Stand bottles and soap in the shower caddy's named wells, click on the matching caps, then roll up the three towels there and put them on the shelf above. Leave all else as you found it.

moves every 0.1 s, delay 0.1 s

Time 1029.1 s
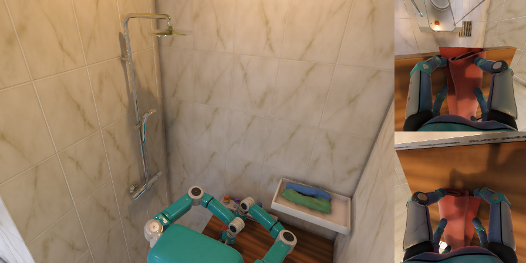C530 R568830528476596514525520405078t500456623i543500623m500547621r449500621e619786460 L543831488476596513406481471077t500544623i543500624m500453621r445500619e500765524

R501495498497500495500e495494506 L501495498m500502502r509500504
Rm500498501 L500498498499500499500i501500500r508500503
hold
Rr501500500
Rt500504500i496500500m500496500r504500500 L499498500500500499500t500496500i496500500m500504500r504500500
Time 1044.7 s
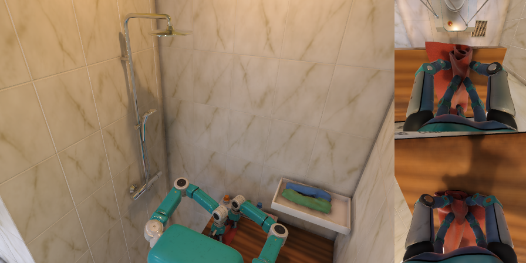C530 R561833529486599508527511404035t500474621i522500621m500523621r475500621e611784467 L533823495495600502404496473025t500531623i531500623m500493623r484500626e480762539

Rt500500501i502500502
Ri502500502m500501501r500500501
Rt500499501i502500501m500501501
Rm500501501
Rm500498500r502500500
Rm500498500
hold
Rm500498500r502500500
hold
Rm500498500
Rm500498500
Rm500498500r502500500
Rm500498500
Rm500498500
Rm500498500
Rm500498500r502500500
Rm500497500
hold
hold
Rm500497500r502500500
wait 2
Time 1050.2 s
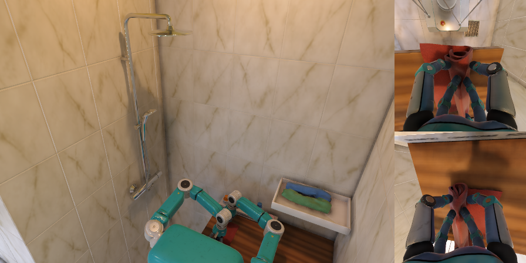C530 R556827532483598510526514405022t500473623i525500622m500508623r479500627e608781469 L533826494483598509405486472025t500531623i531500623m500493623r484500626e487762534

R505504495504500507500 L506505494504500507500
R505504495504500507500 L506505494504500507500
R505504495504500507500r505500498 L505504495504500507500
R505504496504500507500 L505504495504500507500
R505503496504500507500 L505505495504500507500
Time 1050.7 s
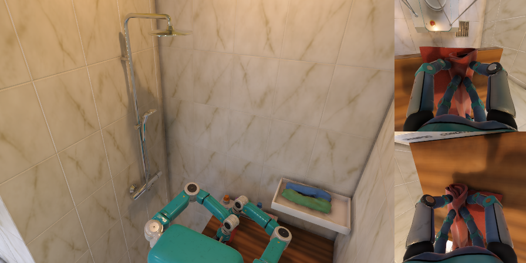C530 R558830530470594517524525406021t500473623i525500622m500508623r480500626e616788463 L536829491470594516408476471025t500531623i531500623m500493623r484500626e497763527

R505503496503500507500 L505505495504500506500
R504502497502500505500r505500499 L503504496503500505500
R502501498502500503500 L501502498
L500500499
Rr506500498 L500500499500500500500
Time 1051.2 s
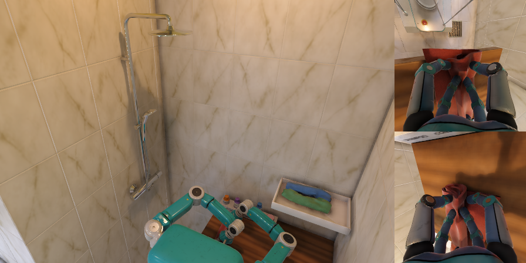C530 R560831529463590521522531407021t500473623i525500622m500508623r480500627e620791459 L537831490463591520410470469025t500531623i531500623m500493623r484500626e502765522

hold
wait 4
R501498499 L501498498
R502498498 L502498497
R505497497 L504498497
R506497496 L505498496
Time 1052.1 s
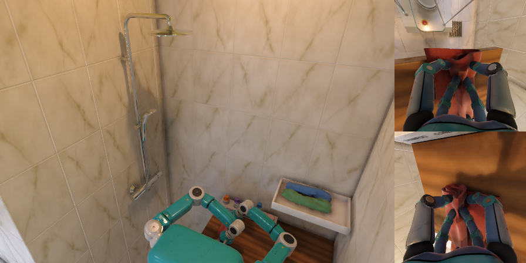C530 R560831528463590521521531407021t500473623i525500622m500508623r481500627e621791458 L538831490463591520410470469025t500531623i531500623m500493623r484500627e503765521

R506498496 L506498496
R506499496 L506499495
R505500497 L504500496
R504500498 L503500497
hold
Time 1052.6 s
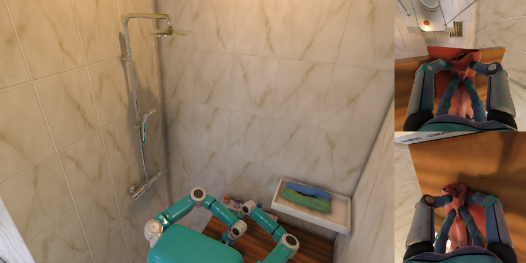C530 R563831526463590521521531407021t500473623i525500622m500508623r481500627e623791456 L541831488463591520410470469025t500531623i531500623m500493623r484500627e505765519

R500498499
hold
hold
R501498499498500497500t500501500i501500501m500511500r495500496
R501498499497500495500t500493501i509500501m500532499r483500495
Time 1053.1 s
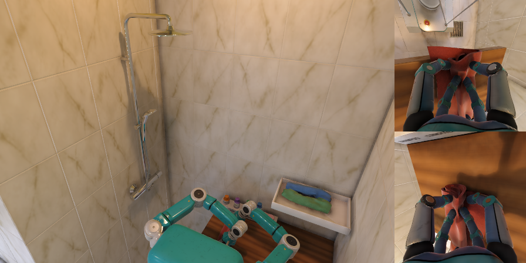C530 R564831526464591520522529407022t500473623i525500622m500509623r480500626e623791456 L542831488463591520410470469025t500531623i531500623m500493623r484500626e505765519

R500497499497500493500t500484500i518500501m500544496r472500493
R500497498496500492500t500481500i520500500m500536497r473500496
R500495499495500492500t500487500i514500500m500517500r485500500
R500495499496500492500m500503502r495500502
R500496499498500495500m500497502
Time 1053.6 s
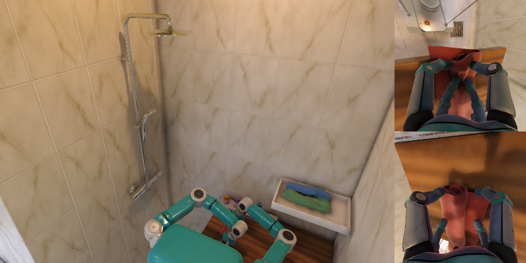C530 R565829526477596513525519405082t500454623i545500623m500550622r452500622e619785461 L541831488463591520410470469025t500531623i531500623m500493623r484500626e505765519

R500497499499500498500
hold
hold
R500496499499500498500t500504500i496500500m500496500r505500500
R499491500499500497500t500512500i488500500m500488500r512500500
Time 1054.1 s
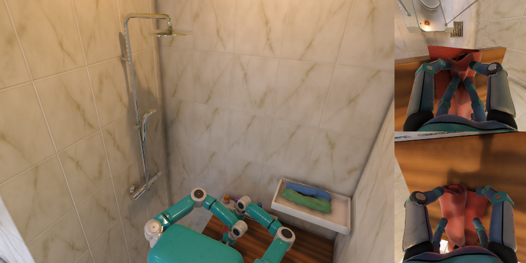C530 R565829526480597511526516405078t500454623i545500623m500546623r454500623e618784462 L542831488463591520410470469025t500531623i531500623m500493623r484500626e505765519

R498486501498500495500t500512500i488500500m500488500r512500500
R497483501496500493500t500502500i497500500m500497500r503500500
R494484503495500491500t500506498i491500498m500491498r509500498
R490487505495500490500t500502500i499500500m500499500r501500500
R486491507495500490500t500506499i493500499m500494499r506500499
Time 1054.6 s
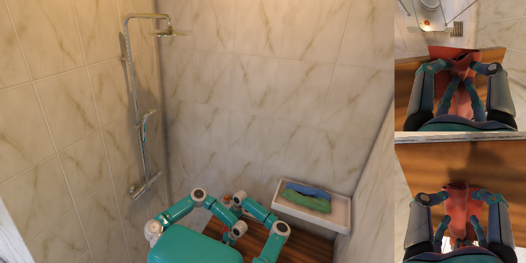C530 R563822527493600504527506404054t500466623i533500622m500534622r466500622e610776468 L541831488463591520410470469025t500531623i531500623m500493623r484500626e505765519

R484494509495500490500t500501501i500500501m500499501r501500501
R484500509495500489500t500503500i495500500m500495500r505500500
R485504507495500489500t500499501i502500501m500501501r499500501
R488504505496500491500t500499500i502500500
R491502504497500494500t500498500
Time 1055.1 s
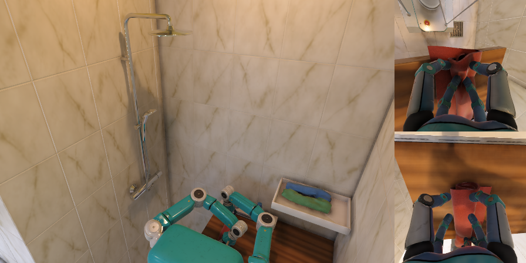C530 R556822532511599494527491404051t500468623i532500623m500532623r468500623e593772477 L541831488463591520410470469025t500531623i531500623m500493623r484500626e505765519

Rm500501500r499500500
hold
R500499499
hold
Lt500496500i496500500m500488500r496500497
L500499499499500498500t500504500i504500500m500465498r477500495
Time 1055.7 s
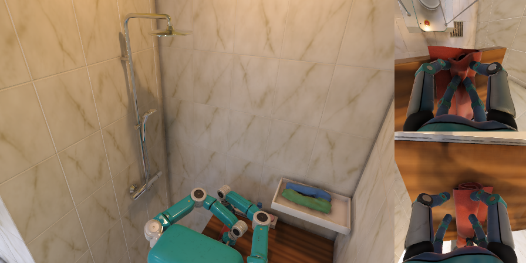C530 R555822532513599493527489404053t500467623i533500623m500533623r467500623e590772478 L541831488463591520410470469025t500531623i531500623m500493623r484500626e505765519

L500498498497500495500t500514500i513500500m500452495r465500493
L500497498496500493500t500516500i516500500m500463497r463500492
L500496499496500492500m500485500r479500498
L500494498496500492500m500499502r496500502
L500494498496500492500m500504502r505500504
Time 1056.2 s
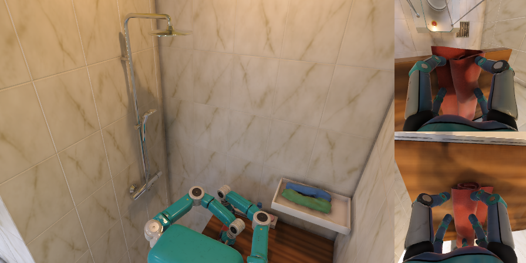C530 R555822532513599493527490404053t500467623i533500623m500533623r467500623e590772478 L542830488473595515407478471082t500545623i545500624m500450621r447500619e500765524

L499496499
L499498499499500498500
R500499499 L500498499
hold
Lt500496500i496500500m500504500r504500500
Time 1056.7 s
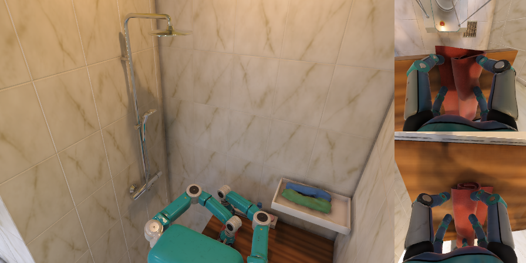C530 R555823532513599493527490404053t500467623i533500623m500533623r467500623e590772478 L542829487479597512406483472079t500546623i546500623m500453623r453500623e498764526

L500496500499500499500t500488500i488500500m500512500r512500500
L499492500498500497500t500488500m500512500r512500500e495493503
L498487500497500495500t500498499i497500499m500503500r503500500e490491507
L498484501497500493500t500494498i490500497m500510498r510500498
L495484503496500491500t500498500i498500500m500501500r501500500
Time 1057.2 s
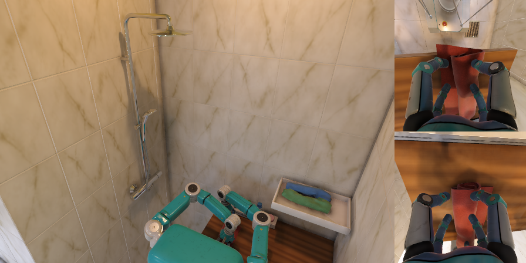C530 R555822532513599493527490404053t500467623i533500623m500533623r467500623e590772478 L542826487484598508405487472060t500537623i536500623m500463623r462500623e494761529

L490487506495500491500t500492499i491500499m500509499r509500499
L487490508495500491500t500500501i501500501m500500501r501500501
L486494508495500490500t500496499i494500499m500507499r507500499
L485499508494500489500t500502501i503500501m500498501r498500501
L485504508494500490500
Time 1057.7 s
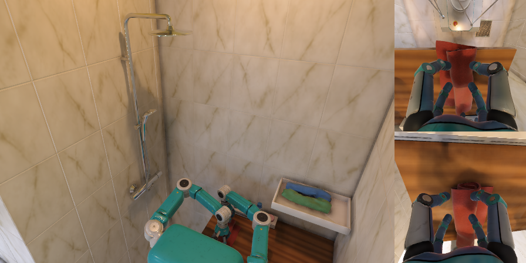C530 R555823532513599493527490404053t500467623i533500623m500533623r467500623e590772478 L537821491502600499404502473047t500530622i530500622m500470622r470500622e479762539

L489505506495500492500
L493503503497500494500
L496501501
L498499500
L499499500500500500500
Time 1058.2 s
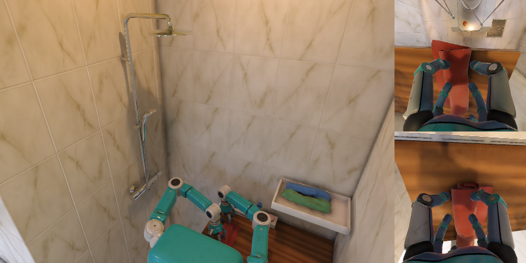C530 R555823532513599493527490404053t500467623i533500623m500533623r467500623e590772478 L533823493514599493405511472052t500533623i533500623m500467623r467500623e470766543

hold
L500499499
R499502499 L500502499
R500506499 L500506499
R500512498 L499512499
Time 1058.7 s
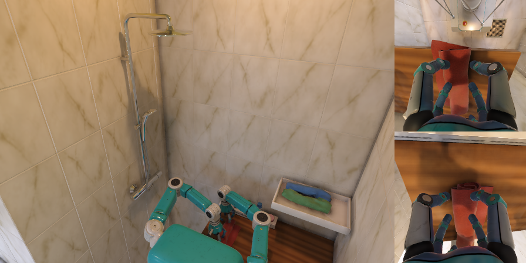C530 R555824532513599493527490404053t500467623i533500623m500533623r467500623e590773478 L533824493514599493405511472052t500533623i533500623m500467623r467500623e470767544

R500515498 L500516499
R500517498 L500517499
R500517498 L500517499
R500513498 L500513499
R500509499 L500509500
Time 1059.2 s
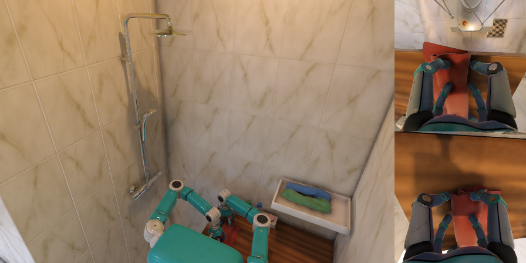C530 R555833531513599493527489404053t500467623i533500623m500533623r467500623e591777478 L533833493514599492405511472052t500533623i533500623m500467623r467500623e471772544

L499506500
hold
hold
Ri500500501 Lm500499501
Rm500500501 Lm500503501r505500501
Lr503500501
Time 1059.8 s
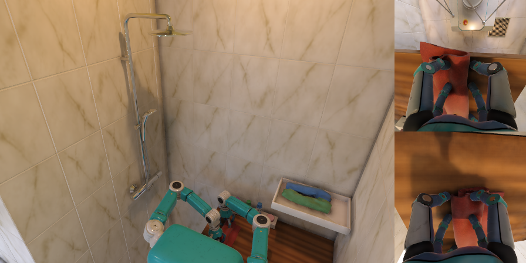C530 R555833531514599493527489404053t500467623i533500623m500533623r467500623e591778478 L533834493515599493405512472052t500533623i532500623m500467623r468500624e471773544

Lr503500501
Lm500503501r503500501
Lr503500501
Rm500501501 Lr503500501
Lm500503501r503500501
Lr504500501
hold
Lr504500501
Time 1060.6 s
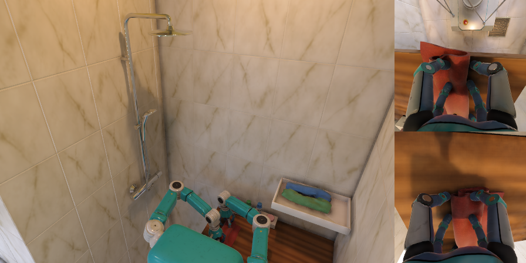C530 R555833531514599493527489404053t500467623i533500623m500533623r467500623e591778478 L533834493515599493405513472051t500533623i532500623m500468624r474500626e471773544

Rm500501502 Lm500504501r504500500
Ri501500501 Lr505500500
Lr506500499
Rm500501501 Lr506500499
Ri501500500 Lr506500499
Lr506500498
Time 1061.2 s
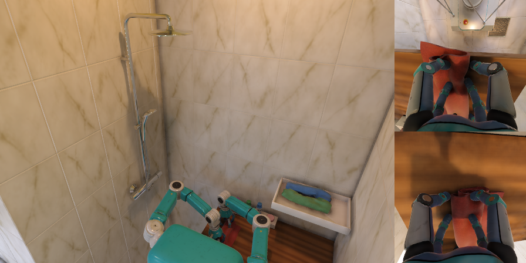C530 R555833531514599493527489404052t500467623i533500624m500533624r467500623e591778478 L533834493515599493405513472050t500533623i532500623m500469624r481500626e471773544

Lm500504501r507500498
Rm500497500r502500501 Lr507500498
Rm500498501 Lr506500498
Rm500498501r502500501 Lr506500498
Rm500498501r502500501 Lr506500498
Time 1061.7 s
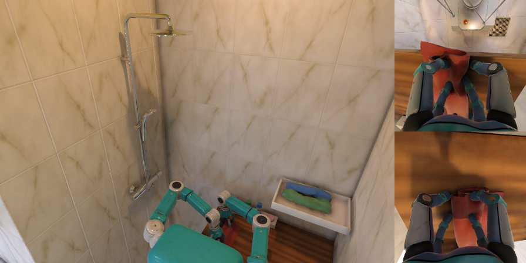C530 R555833531514599493527489404052t500467623i533500623m500532624r469500625e591778478 L533834493515599493405513472050t500533623i532500623m500469625r491500623e471773544

Rr502500501
Rm500498501r502500501
Rr502500501 Lr503500499
Rr502500501
Rm500498501r502500501
Rr502500501
Rr502500501
Rm500498501r502500501
Rr503500501
Rr504500500 Lm500508499
Rr505500499 Lm500504501
Rm500498501r505500499
Rr505500499
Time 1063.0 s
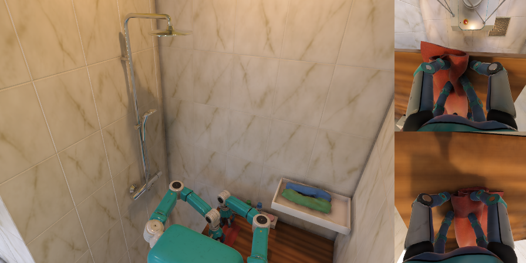C530 R555833531514599492527489404051t500467623i533500623m500531626r476500627e591778478 L533833493516599493405513472050t500533623i532500623m500469626r493500623e471773544

Rr504500499
R500504500r504500499
Rm500497501r504500499
hold
Rr504500499
hold
Rr504500499
hold
Rr504500499
Rm500494499r505500499
Rm500497500r504500499
Rr504500499
Rr504500499
hold
Rr504500499
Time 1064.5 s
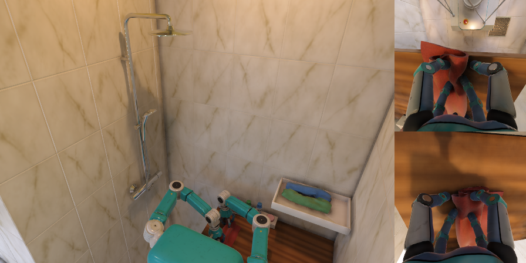C530 R555833531514599492527489404050t500467623i533500623m500531626r486500625e591778478 L533833493516599493405513472050t500533623i532500623m500469626r493500623e471773544

Rr504500499
Rr504500499
Rr504500499
Rr504500499
Rr504500498
Rr505500498
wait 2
Rr504500499
hold
R500503500r504500498 L498503500
R500501501r504500498 L498502500
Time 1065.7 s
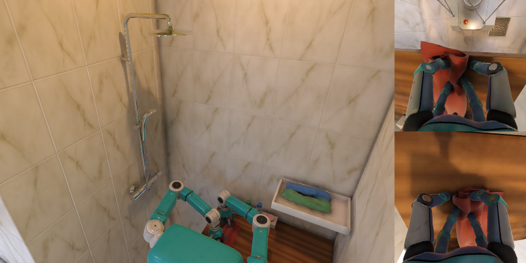C530 R555833531514599492527489404050t500467623i534500623m500531626r491500624e591777478 L533833493515599493405513472050t500533623i532500623m500469626r494500623e471773544

R500500501 L498501501m500504501
R499499501 L497500501
R499499502 L497500502
R498499502m500498500 L496500502500500502500i501500500
R498498502501500501500 L496500503m500505500
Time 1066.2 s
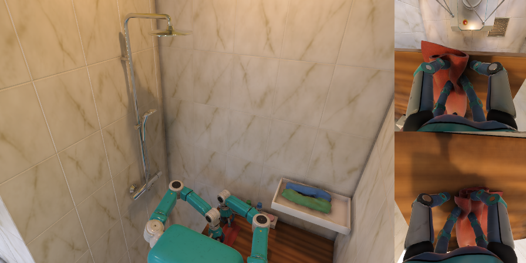C530 R555832532514599492527489404051t500467623i534500623m500532627r493500623e590777478 L533832494515599493405512472049t500533623i533500623m500470627r494500623e470772544

R497498502m500498500 L496499502500500502500
R497498503 L496499502m500505500
R497497503501500501500 L496499502m500506499
R497497502 L496498502501500502500
R498497502m500497500 L497498502m500506499
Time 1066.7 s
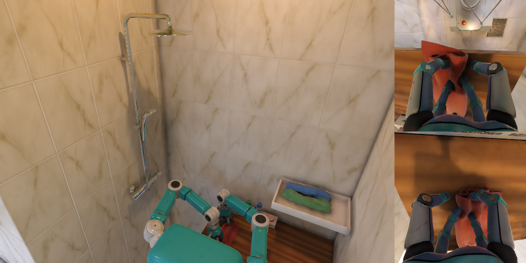C530 R553831533512599493527490404051t500467623i534500623m500532627r494500622e589777479 L531831495513599493404510472046t500533623i534500623m500473627r494500623e469771545

hold
Lm500506499
Rm500497500
Rm500497500 Lm500506499
Rm500496499
Rm500496500 Lm500506499
Lm500506499
Rm500496500 Lm500507499
Rm500495499
Rm500495499 Lm500507498
Rm500495499 Lm500508498
hold
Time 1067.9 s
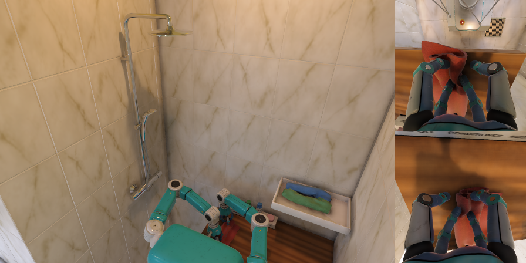C530 R553831534512599493527490404046t500467623i534500623m500526627r494500622e589776479 L531831496512599494404510472043t500533623i534500623m500477627r494500623e469771545

Rm500495499
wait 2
R497499501m500495499 L497500500m500508498
R495499503501500501500 L495499502500500501500
R492499505 L492499505
R491499507501500501500 L490499506501500502500
R490498507501500501500 L489499507m500508498
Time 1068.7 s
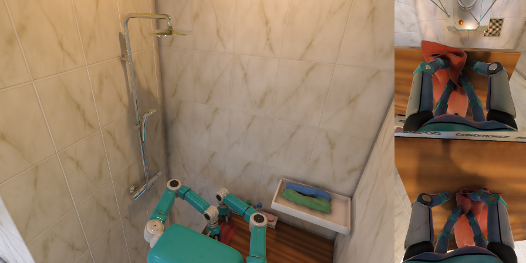C530 R550831536511599494527492404045t500467623i534500623m500525627r494500622e585776480 L528831498511599494404509472042t500533623i534500623m500477627r494500623e466770545

R490498507501500502500 L489499507501500502500
R490498508m500495499 L489499507
R490498508501500501500 L489499508501500502500
R491497507502499502500 L490498507501500502500m500508497
R493494505502500503500m500495499 L493495505501500503500
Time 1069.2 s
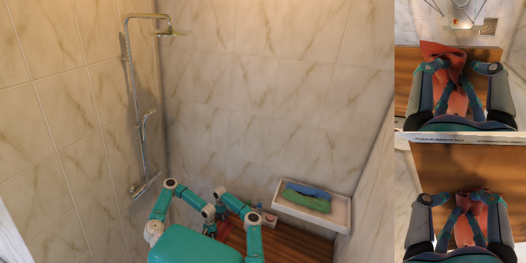C530 R545830540508600496527494404043t500467623i534500623m500523627r494500622e579776481 L523831502508600496404507472041t500533623i534500623m500478627r494500623e460769547

R498491502502500503500 L498491502501500503500
R502488498502500504500m500495499 L502489499502500504500m500507498
R506489496503500505500m500496499 L506489496503500505500
R508490494503500506500m500496499 L508490494503500506500m500507498
R509492493503500506500m500496499 L509492493503500506500
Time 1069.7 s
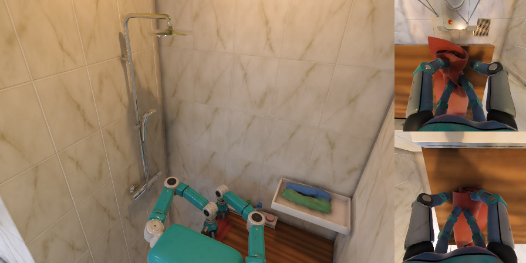C530 R547826540500600501528501404037t500467623i534500623m500517626r494500622e586775479 L524826502500600499404500473040t500533623i534500623m500480627r495500622e466765545

R510493493503500506500m500496499 L510493492504500506500m500507498
R511494492503500506500m500496499 L511494492504500506500e525490489
R511494492503500507500m500496499 L511495492504500506500m500507498
R510496492503500507500m500496499 L510496492504500506500
R510497493504500506500m500496499 L511497492503500506500m500508498
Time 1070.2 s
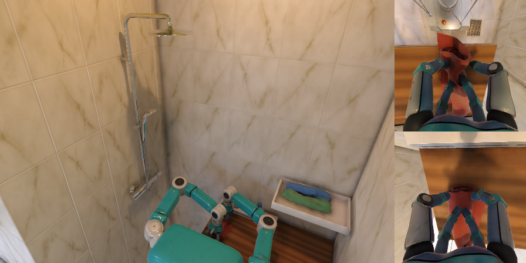C530 R552823536488599507527510404031t500467623i534500623m500512624r494500622e600777474 L529824498488599507404491472039t500533623i534500623m500480627r495500623e479761539

R511499492503500506500m500496499 L511499492503500506500
R511499492503500506500m500496498e521512488 L511500492504500506500
R511501492503500506500m500495498 L510502492504500506500m500508497
R510503493503500506500 L509503492503500506500
R509504493503500506500 L509504492503500505500m500508497
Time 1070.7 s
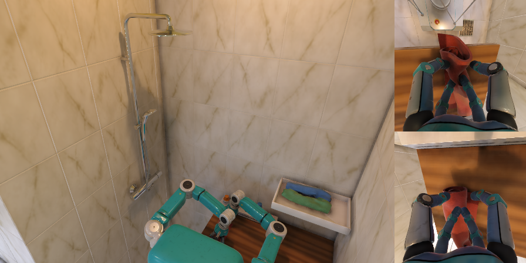C530 R558824532477597513525519405029t500467623i534500623m500509624r494500622e611782468 L535825495477597512406481471038t500533623i534500623m500481627r494500623e491761531

R509505493503500506500 L509505493503500505500m500508497
R510505493503500505500 L510506493503500505500
R509506493503500505500 L509506493503500505500
R508507494503500505500 L508507493503500505500
R508507494502500505500 L507507494503500505500
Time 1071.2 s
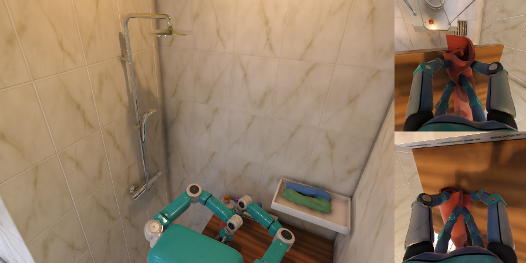C530 R562828529468593519523527406028t500467623i534500623m500509624r494500622e619788460 L540829491468593518408474470038t500533623i534500623m500481627r494500623e500763524

R506505495502500504500 L506506496502500504500
R504503497 L504504497
R501501499 L502502498
hold
hold
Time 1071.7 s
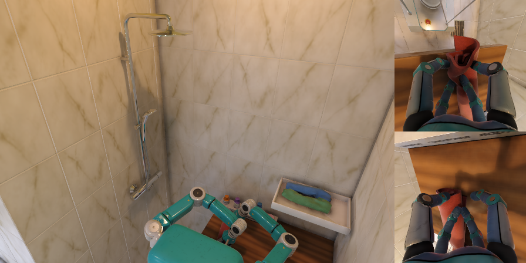C530 R564830528465591520522529407028t500467623i534500623m500509624r494500622e621791457 L542831490464591519409471469038t500533623i534500623m500481627r494500623e504765520

hold
L500498499499500498500t500496500i495500500m500496497r487500501
L500497498497500495500t500504500i503500500m500479494r462500498
L500497498496500493500t500513500i512500500m500468492r449500495
L501497498496500492500t500517500i517500500m500468495r448500491
L501495498496500492500m500483500r467500492
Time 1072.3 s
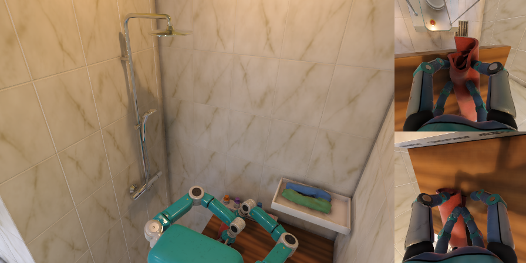C530 R564830528465591520522529407028t500467623i534500623m500509624r494500622e621791457 L542830489473595515407478471074t500543624i542500623m500455621r450500620e500765524

L500494498496500492500m500496502r496500501
L500495498r510500506
L500498499499500498500r513500506
L500499499r509500503
hold
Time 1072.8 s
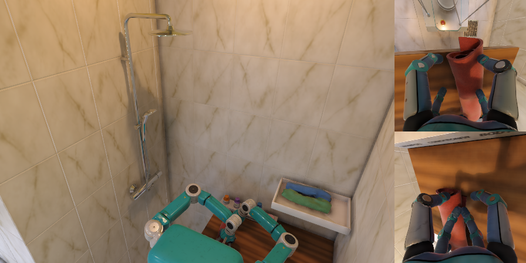C530 R564830528465591520522529407028t500467623i534500623m500509624r494500622e621791457 L543829489480597511405484471084t500548623i549500623m500451623r448500622e497764527

Lt500499500i495500500m500505501r505500501
L500498499t500495499i489500499m500511500r510500500
L499496499t500491499i484500498m500516499r515500499
L498493499499500499500i488500499m500512499r512500499
L498488499499500497500t500493499m500508499
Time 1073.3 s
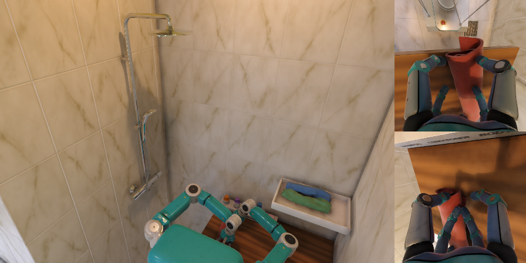C530 R564830528465591520522529407028t500467623i534500623m500509624r494500622e621790457 L543828489480597511405484472066t500542623i537500622m500462622r461500623e497764527

L497485498499500497500t500503501i508500502m500492501r494500501
L495484498498500497500t500510501i515500501m500485501r487500501
L494487500
L496493500
hold
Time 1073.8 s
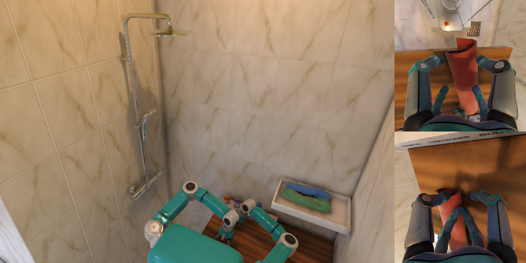C530 R564830528465591520522529407028t500467623i534500623m500509624r494500622e621790457 L541822489485599508405488472081t500548623i546500623m500453623r453500623e493761530

hold
L494492500500500499500
L490485501499501497500
L490486501
L494491500499500499500
